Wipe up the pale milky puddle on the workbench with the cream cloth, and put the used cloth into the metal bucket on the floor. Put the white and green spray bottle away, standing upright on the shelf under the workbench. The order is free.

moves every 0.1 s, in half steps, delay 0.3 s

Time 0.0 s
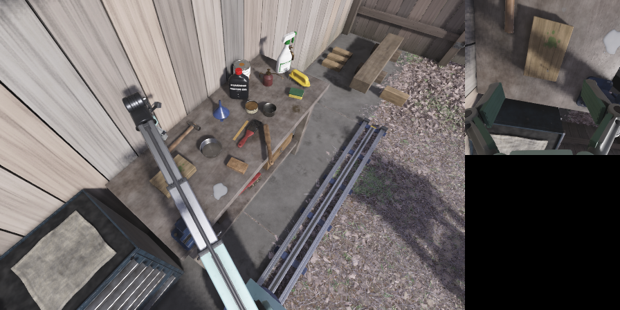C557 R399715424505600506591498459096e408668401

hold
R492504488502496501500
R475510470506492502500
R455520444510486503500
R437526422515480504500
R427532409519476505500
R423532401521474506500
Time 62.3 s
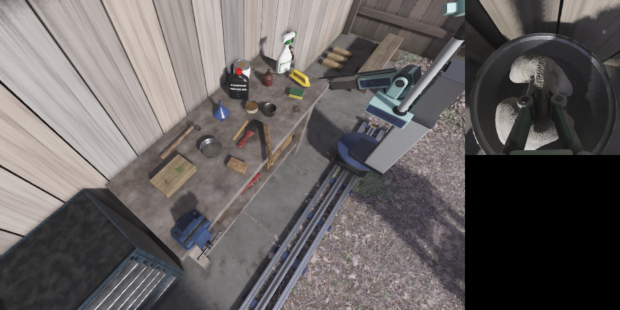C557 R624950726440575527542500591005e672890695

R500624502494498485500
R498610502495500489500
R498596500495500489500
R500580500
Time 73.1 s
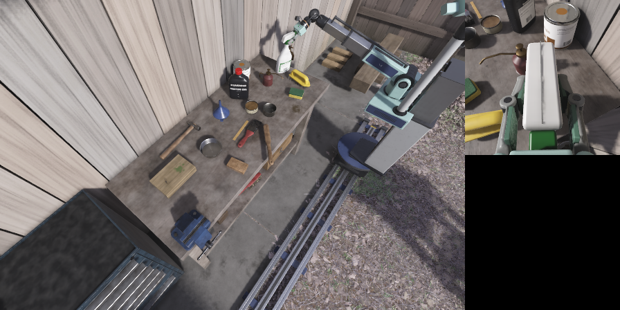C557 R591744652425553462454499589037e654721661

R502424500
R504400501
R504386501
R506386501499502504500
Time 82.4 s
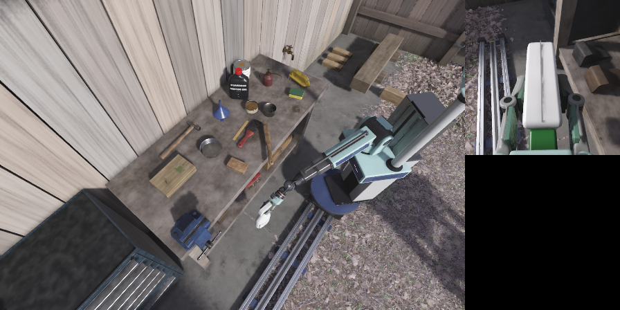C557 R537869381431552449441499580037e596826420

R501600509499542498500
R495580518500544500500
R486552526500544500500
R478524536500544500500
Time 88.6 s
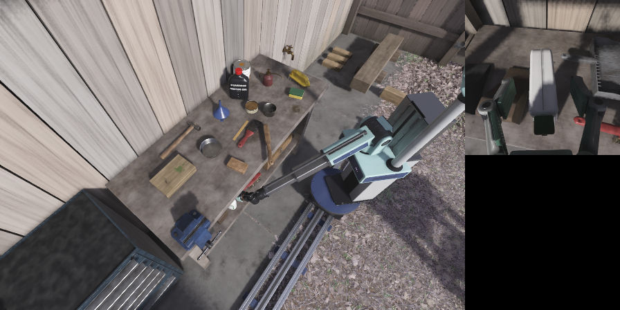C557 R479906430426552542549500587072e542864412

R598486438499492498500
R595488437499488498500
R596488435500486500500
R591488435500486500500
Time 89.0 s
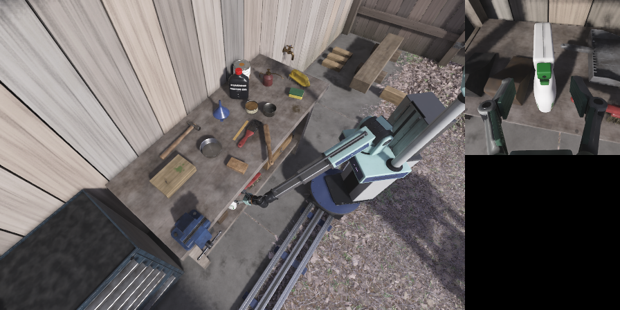C557 R494904420425552540547500588072e556861406

R579490446500488500500
R559492459499490498500
R535496477
R517498489
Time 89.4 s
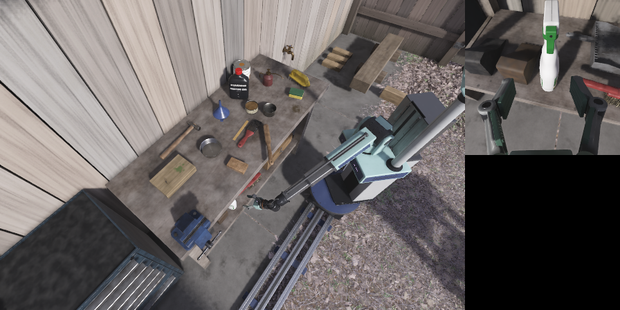C557 R511901409422553535541500591072e574858399

hold
hold
hold
hold
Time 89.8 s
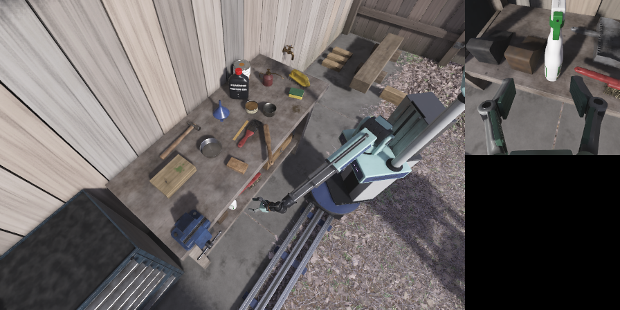C557 R519900404421553531537500593072e582857397

hold
R498500501
R497502499
hold
hold
R500500500
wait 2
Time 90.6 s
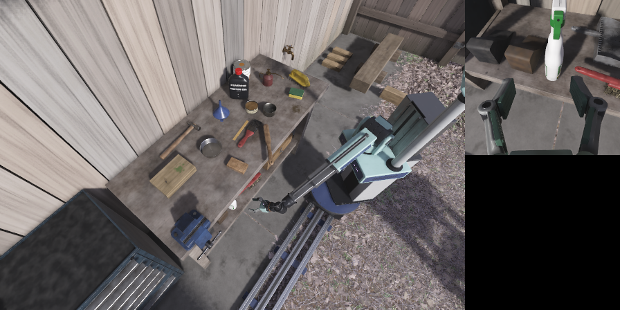C557 R518901404421553531537500593072e581857397

hold
hold
hold
hold
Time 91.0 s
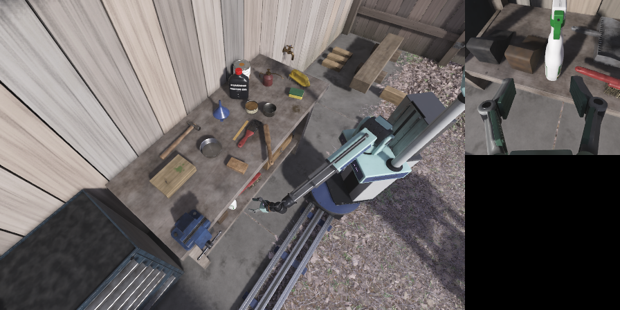C557 R518901404421553531537500593072e581857397

hold
hold
hold
hold
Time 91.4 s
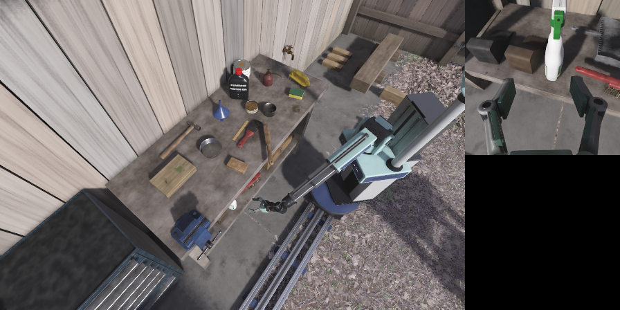C557 R518901404421553531537500593072e581857397

done
